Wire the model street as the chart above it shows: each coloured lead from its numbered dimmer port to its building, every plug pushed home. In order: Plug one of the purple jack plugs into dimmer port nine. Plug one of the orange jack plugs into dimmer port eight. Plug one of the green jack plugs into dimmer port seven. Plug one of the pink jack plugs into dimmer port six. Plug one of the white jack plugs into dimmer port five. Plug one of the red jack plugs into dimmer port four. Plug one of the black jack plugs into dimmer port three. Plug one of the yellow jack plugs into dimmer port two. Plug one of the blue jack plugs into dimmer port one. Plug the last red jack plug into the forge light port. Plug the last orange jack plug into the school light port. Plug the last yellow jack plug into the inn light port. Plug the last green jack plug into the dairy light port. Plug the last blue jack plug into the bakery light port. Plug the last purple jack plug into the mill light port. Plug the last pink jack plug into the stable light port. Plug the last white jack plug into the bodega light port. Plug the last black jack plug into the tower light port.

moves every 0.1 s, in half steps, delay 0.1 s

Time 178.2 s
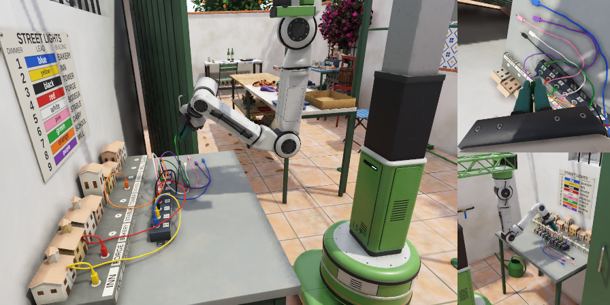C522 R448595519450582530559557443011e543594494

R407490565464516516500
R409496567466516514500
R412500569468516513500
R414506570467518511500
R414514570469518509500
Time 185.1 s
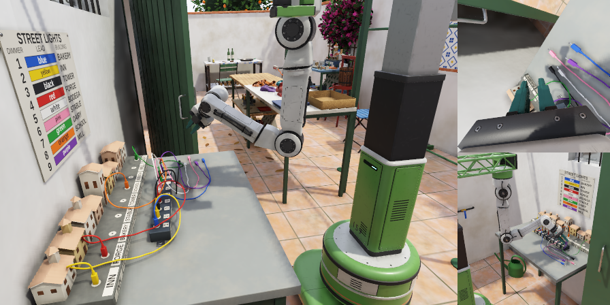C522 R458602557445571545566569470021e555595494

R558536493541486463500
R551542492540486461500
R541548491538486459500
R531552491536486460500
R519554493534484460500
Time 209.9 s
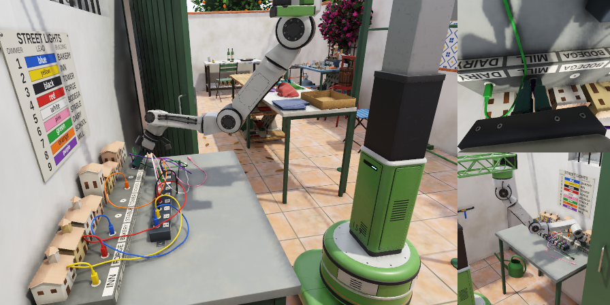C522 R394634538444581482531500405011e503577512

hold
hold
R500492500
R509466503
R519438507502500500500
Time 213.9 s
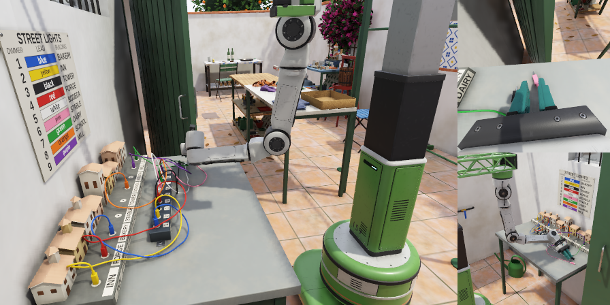C522 R450637569471558576593500536021e546594497

R496520523500482500500
R496520515500490500500
R497518509
R499510504
R500504502
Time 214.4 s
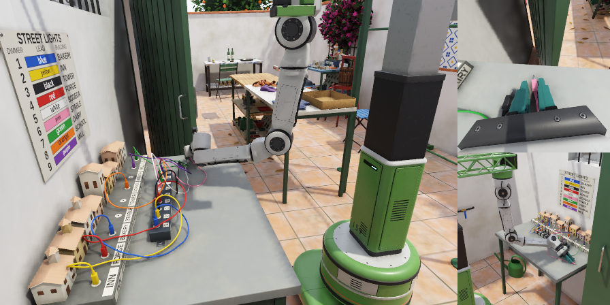C522 R449641574463558573589500546021e546594498

hold
hold
R500500500500500500479
hold
hold
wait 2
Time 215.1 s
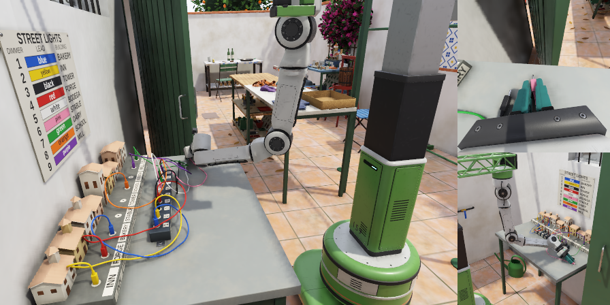C522 R449642574463558573589500546011e546594498

hold
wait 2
R521474505496502503500
R546448507493502507500
R570438507486504512500
R584440507480508515500
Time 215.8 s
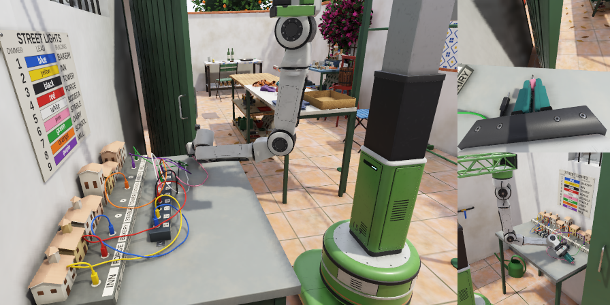C522 R456635575461559571589505545011e554595494

R594442503476510516500
R596446495476510514500e561496462
R594446481474510514500
R588446466472512515500
R567446441472512513500
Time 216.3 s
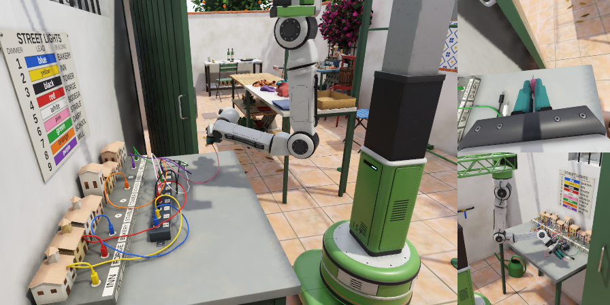C522 R478621574458567561590525535011e568594487

R544448418472514513500
R519454402472514513500
R501460394469514511500e518492475
R487466391469516509500e503496481
R476470390469516509500e496500490
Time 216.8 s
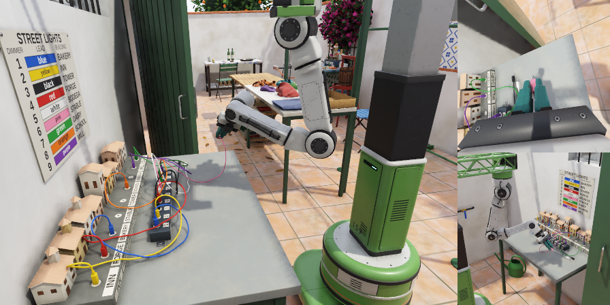C522 R488608552456576548589543515011e579591478

R470474389469516509500e491502497
R468474388469518509500e484506501
R466476388471520509500e476508504
R462478391471520509500e469510509
R460480391469520507500e461510512
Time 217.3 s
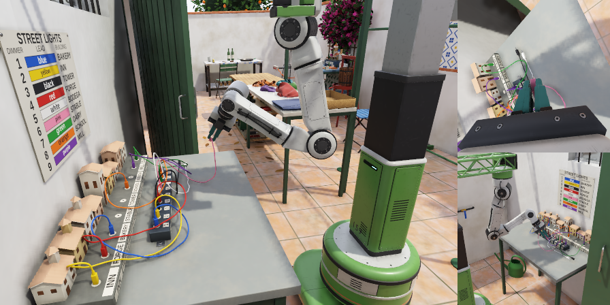C522 R480600520455583532585551486011e575592478

R460482389469520507500
R458482389469522507500
R456484390471524507500
R450486392471524507500
R447488395470524505500
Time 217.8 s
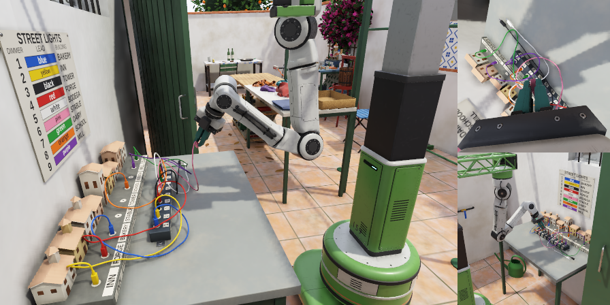C522 R471595493454587519576549458011e564594482

R439488400470526505500
R432490406471526507500
R423492411471528507500
R414494419471528507500
R405498428471530507500
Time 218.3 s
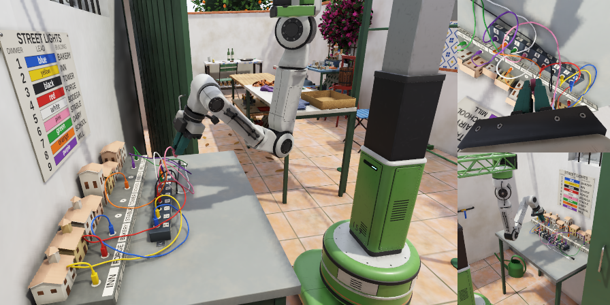C522 R452592465453588506558537428011e535593494

R401506439471530507500
R398516447471532509500e425474510
R398530456473534508500
R403548465473534508500
R413566473473534508500
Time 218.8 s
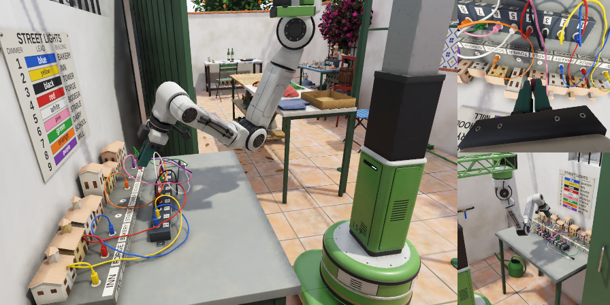C522 R429596452449586499536520409011e518587496

R430580483477534510500
R445586488481530509500
R464580492485522506500
R475570498489516506500
R486558498494510503500
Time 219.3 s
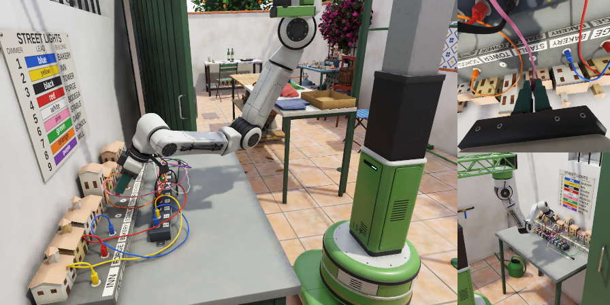C522 R412618446443582498507502400011e515586492

R492548499498506502500
R494536501498504502500
R498528500
R498516500
hold
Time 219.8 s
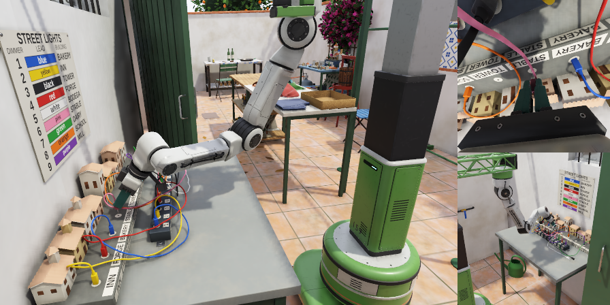C522 R410628446442581498503500400011e516586491

hold
hold
R500502500
R500506500
R500508500
R500508500
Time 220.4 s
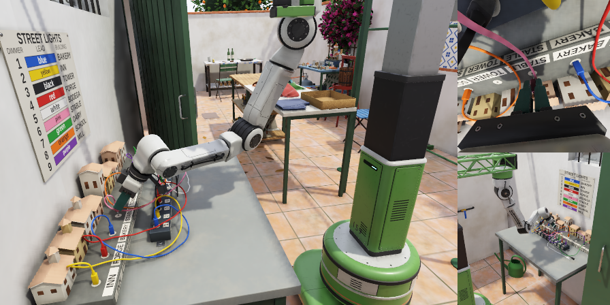C522 R410630446442581498503500400011e516586491

R500508500
R502508500
R502508500
hold
hold
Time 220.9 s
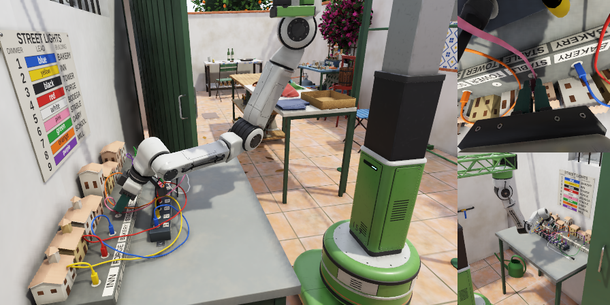C522 R410631446441581498503500400011e516586491

hold
R504512499
R504520499
R504524499e499498504
R504524501
hold
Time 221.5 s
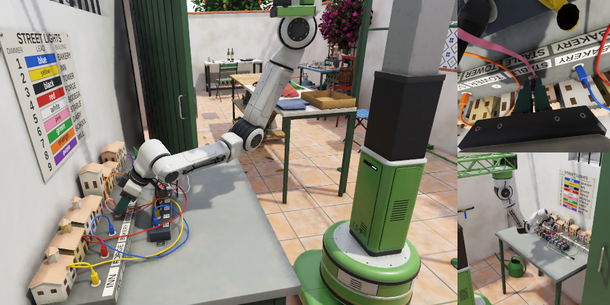C522 R410633446440580498503500400011e516586492

hold
R504506499
R502500500
hold
hold
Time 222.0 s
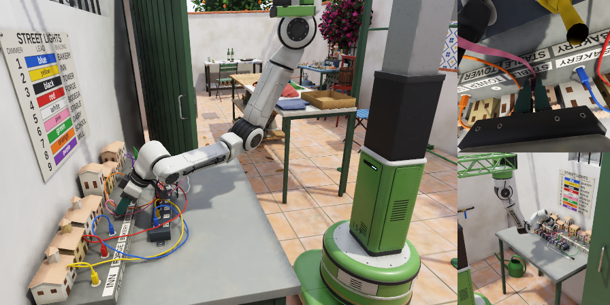C522 R410634446441581498503500400011e516586492

R502500500500500498510
hold
hold
hold
R502498500
hold
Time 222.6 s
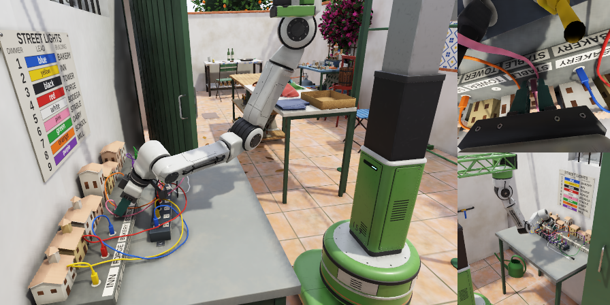C522 R410634446442581498503500400021e516586492

R502494502
R511468502
R521438503
R530414509502498502500
R538406520505494505500
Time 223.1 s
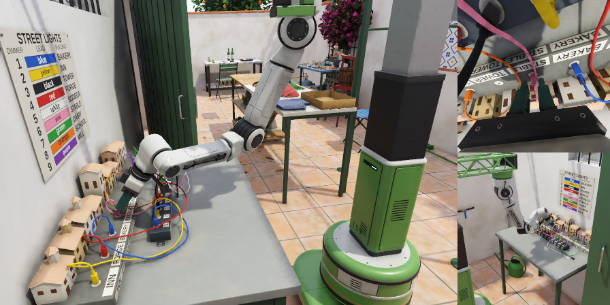C522 R412627446442581498503500400021e517587492

R544410537511488508500
R550420557516484512500
R552438575520484511500
R552456587524484510500
R550470595526482510500
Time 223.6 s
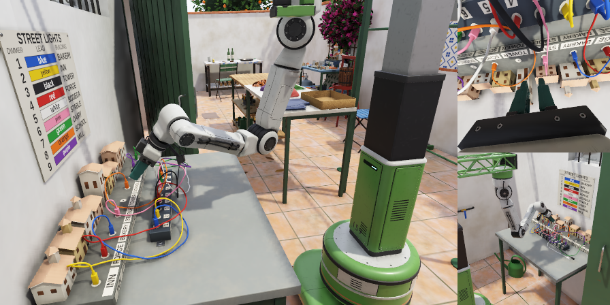C522 R426604461435576500515513402021e536593493

R549478602530482507500
R549484604533484505500
R547492606536484500500
R548498608540484496500
R546502608543486493500
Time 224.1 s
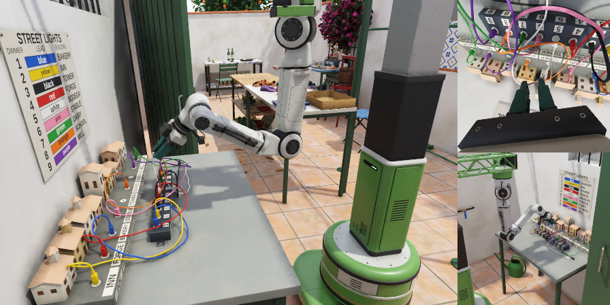C522 R438600488431572510530541414021e555595488

R543506606546486486500
R539512605549486480500
R534516598548488474500
R530520588546488472500
R525522579544488469500
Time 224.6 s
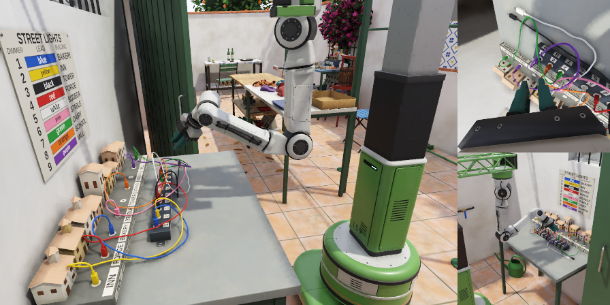C522 R448602512439573530547564439021e559595487

R521526570543488467500
R514528563541488465500
R511532557539488463500
R508534551538488461500
R505536544536488460500
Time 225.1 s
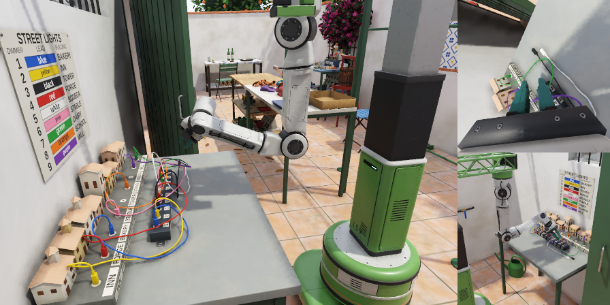C522 R453610532459573554575561475021e554595490

R502540536534486460500
R497542531532484458500
R496542523530484459500
R493542519530484459500
R490546516528484457500
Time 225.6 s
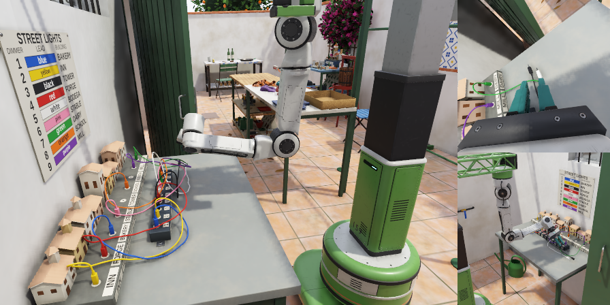C522 R453621541477566571595532502021e547595493

R486550512526484457500
R485552506519488467500
R484546503513492478500
R490528500
R496510499502498498500
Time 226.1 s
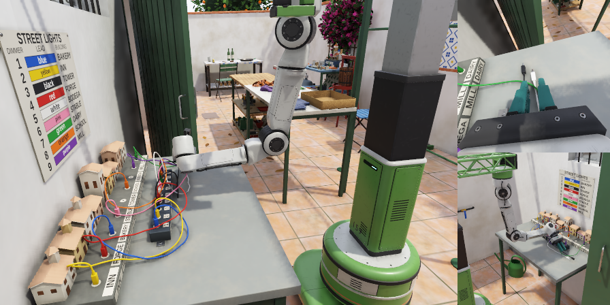C522 R449634543487557581599500515021e539593496

hold
hold
hold
hold
hold
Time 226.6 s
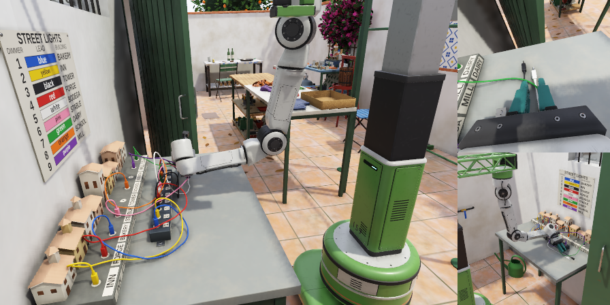C522 R449634543487557581599500516021e539593496

hold
hold
hold
hold
R499502518
R496506535
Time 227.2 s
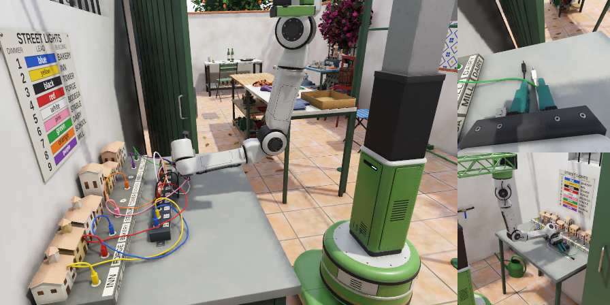C522 R449634543487557581599500516021e539593496

R494510541
R496514535
R497518529
R495520521
R498518514
